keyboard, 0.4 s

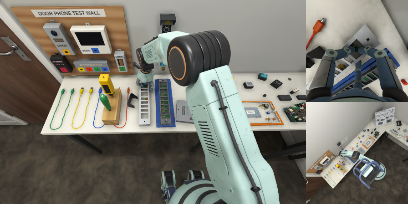R -47 653 517, -7 99 11, 95 4 30, 27, tips 0 -15 145, 11 6 145, -29 22 147. Base. Camera 682, 0 85 52, 100 0 0

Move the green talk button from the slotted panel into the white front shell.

> d1 s2 x4
